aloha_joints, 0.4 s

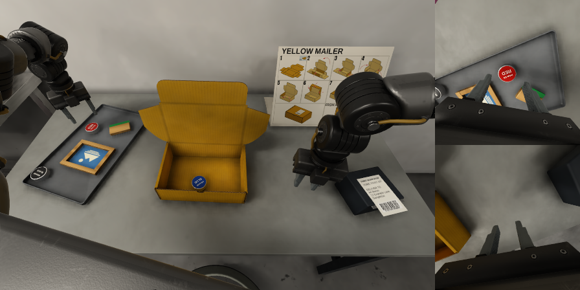R joints 102 22 -112 120 -70 2 6, 439 -154 108, 0 0 -100, -1 -100 0, 35. L joints 96 49 -130 39 -69 30 -43, 543 655 82, 0 0 -100, 79 -62 0, 67. Torso joints 704. Base. Head 14 52. Camera 124 19 613, 60 15 -78, 25 -97 0
[1.673, 0.850, -2.274, 0.685, -1.200, 0.518, -0.759, 0.61, 1.784, 0.378, -1.953, 2.086, -1.215, 0.031, 0.110, 0.31, 0.704, 0.000, 0.000, 0.000, 0.251, 0.900]

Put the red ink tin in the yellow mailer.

[1.606, 0.838, -2.262, 0.654, -1.147, 0.525, -0.747, 0.61, 1.784, 0.377, -1.953, 2.085, -1.215, 0.032, 0.110, 0.31, 0.704, 0.000, 0.000, 0.000, 0.250, 0.900]
